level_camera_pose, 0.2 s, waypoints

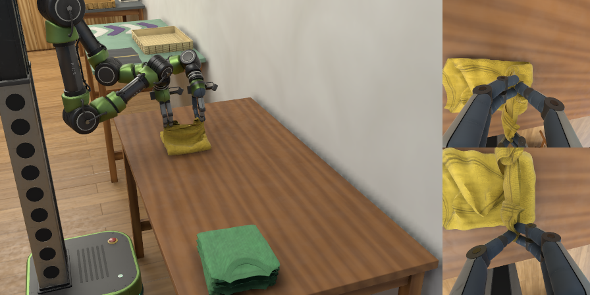R -232 761 1829, 13 98 -17, 31 -21 -93, 0, tips 0 -8 145, 12 5 147, -12 4 147. L -101 760 1873, 8 97 -23, 30 -24 -93, 0, tips 0 6 145, 12 -4 147, -12 -5 146. Base. Camera 876, -1 43 90, 100 3 0
R442690707513598483531479407000t500500500i500500500m500500500 L475690718508597477530476407000t500500500i500500500m500500500 B500500500

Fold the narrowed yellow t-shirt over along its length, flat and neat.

R442690709514597482530478407000t500515493i500487494m500488494 L474690720508597476530475408000t500485492i500514493m500512495
